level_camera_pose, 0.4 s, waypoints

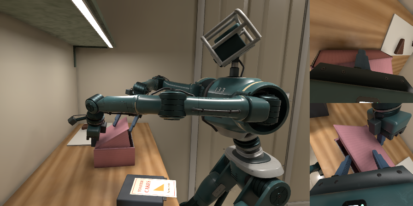R -137 245 855, -33 76 -56, -94 -27 19, 65. L -255 311 817, -19 90 40, -12 -42 90, 0. Base. Camera 1224, 0 16 99, 100 -2 0
R466561464467576444406473519065 L436578454481590540488458590000 B500500500

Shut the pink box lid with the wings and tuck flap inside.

R468565464466576444406473520064 L436578454482590540488457590000
